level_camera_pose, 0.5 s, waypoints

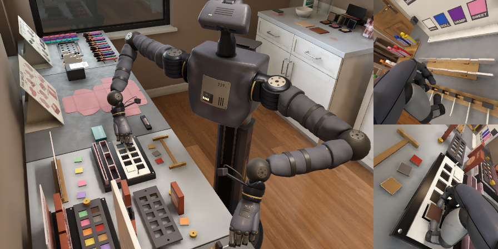R -268 981 1275, 0 100 0, 40 0 -92, 16, tips 17 25 106, 18 68 107, 6 45 65, -10 42 57, -22 42 52. L 158 855 646, 0 100 0, 41 0 91, 10, tips 17 -29 106, 17 -65 108, 6 -44 74, -10 -40 66, -22 -39 59. Base. Camera 1019, 1 56 83, 100 -1 0
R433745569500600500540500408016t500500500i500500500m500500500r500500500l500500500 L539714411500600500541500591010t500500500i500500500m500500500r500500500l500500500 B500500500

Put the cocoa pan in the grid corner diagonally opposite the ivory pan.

R433747569500600500540500408001t500504499i501496499 L539714412500600500541500591011l501500500
